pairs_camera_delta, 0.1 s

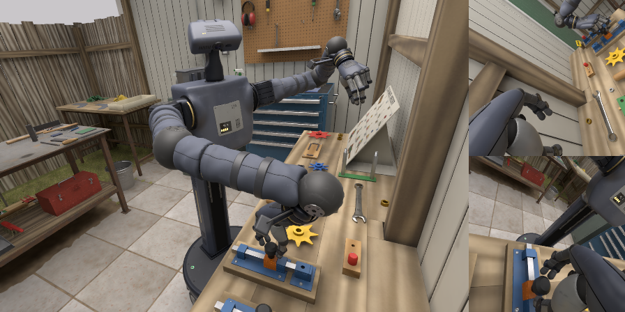R 85 204 550, 8 90 44, -53 -33 78, 34, tips 15 22 124, 24 71 125, 6 72 125, -10 40 66, -21 39 60. L 406 -187 805, 35 92 14, 17 -21 96, 47, tips 15 -16 124, 24 -78 126, 7 -78 125, -10 -40 66, -21 -39 59. Base. Camera 508, -8 -90 -42

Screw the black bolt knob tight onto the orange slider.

R: position x=-1 y=+0 z=-2 rotation rx=-1.2 ry=-7.8 rz=-3.4 grip=-1 thumb thumb_x=+0 thumb_y=+0 thumb_z=+0 index index_x=+0 index_y=-1 index_z=+0 ring ring_x=+0 ring_y=+0 ring_z=+0 little little_x=+0 little_y=+0 little_z=+0 | L: position x=+0 y=+0 z=+1 grip=+1 thumb thumb_x=+0 thumb_y=+0 thumb_z=+0 index index_x=+0 index_y=+0 index_z=+0 ring ring_x=+0 ring_y=+0 ring_z=-1 little little_x=+0 little_y=+0 little_z=+0 | base forward=+0 left=+0 turn_left=+0.0
